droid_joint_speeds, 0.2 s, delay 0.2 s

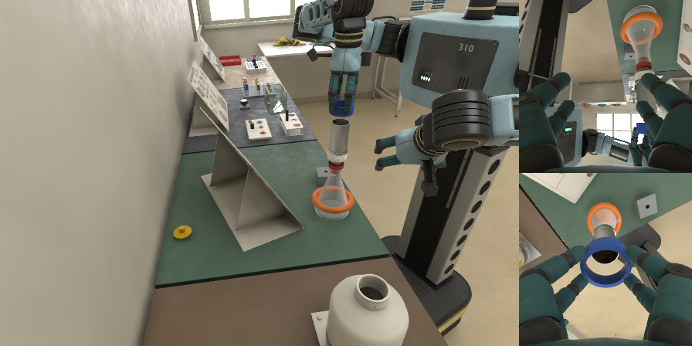R joints 103 28 -80 101 105 -103 -144, 420 -59 344, -1 -1 -100, -76 -65 1, 41, tips 20 -27 130, 19 30 131, -19 29 131, -19 -28 131. L joints 95 53 -96 93 -41 85 3, 422 138 280, -41 -59 -69, 83 -57 0, 76, tips 19 46 131, 19 -46 131, -19 -46 131, -19 46 131. Torso joints 719. Base. Camera 931 478 613, -38 -75 -54, -88 48 -6

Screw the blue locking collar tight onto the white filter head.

[0.00, 0.00, 0.00, -0.01, 0.00, 0.00, 0.00, 0.76, 0.000, 0.000, 0.000, 0.000, 0.000, -0.005, 0.000, 0.000, -0.005, 0.000, 0.000, 0.000, -0.25, 0.20, 0.00, 0.24, 0.17, -0.49, 0.06, 0.32, 0.000, 0.000, 0.000, 0.000, 0.000, 0.000, 0.000, 0.000, 0.000, 0.000, 0.000, 0.000, 0.000, 0.000, 0.000, 0.00]
